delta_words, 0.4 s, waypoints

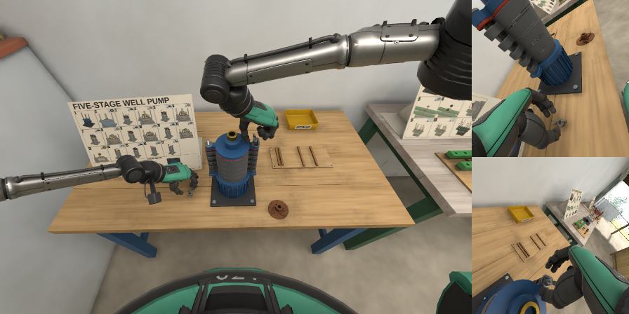R 57 354 357, 0 100 1, 93 0 38, 36, tips 14 21 124, 24 72 125, 6 72 125, -10 40 65, -22 39 59. L -178 572 310, 1 100 -1, -81 0 -58, 28, tips 15 -25 125, 24 -68 125, 6 -68 125, -10 -40 66, -22 -39 60. Base. Head 0 49. Camera 623, 0 78 62, 100 0 0

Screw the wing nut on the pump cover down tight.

R left 4 away 30 ccw 56 open 1t500500501i500500500m500500500r500500501l501501500 L up 1 close 1t500500500i500500500r500499500l500500500 B500500500
